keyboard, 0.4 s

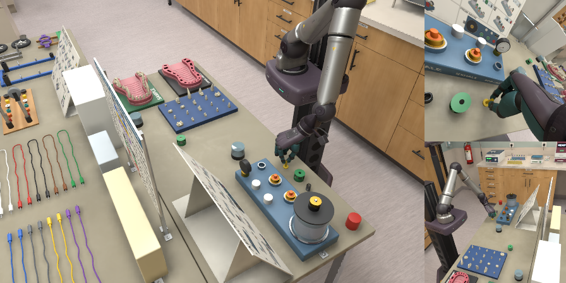R 230 886 853, 0 100 1, -100 0 -7, 0, tips 15 34 124, 17 51 125, 6 44 72, -10 41 63, -21 39 57. Base. Camera 923, -3 67 74, 100 5 0

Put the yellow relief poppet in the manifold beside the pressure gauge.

> r15 middle 0 0 -4 ring 0 0 -4 little 1 0 -2
